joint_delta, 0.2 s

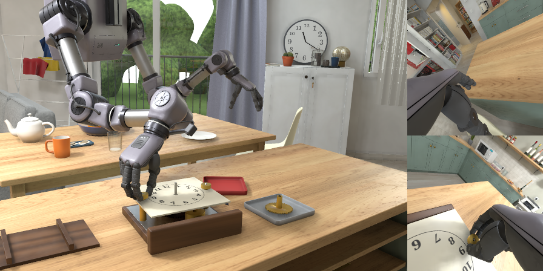R joints 28 22 67 -18 -103 95, 490 -560 945, 0 0 -100, -34 -94 0, 19, tips 15 29 124, 22 63 125, 5 63 125, -11 40 65, -27 38 59. L joints 20 2 109 2 -93 1, 550 280 1026, 0 0 -100, -100 0 0, 96, tips 15 12 123, 26 -105 124, 5 -106 125, -16 -106 122, -40 -102 103. Torso joints 537. Base. Camera 890 -1375 1301, -29 93 -23, 95 30 2

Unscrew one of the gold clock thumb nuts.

R400540638564605305484t502522492i499489496m500490495r500500497l500500497 L500499500499500500500 B500500500
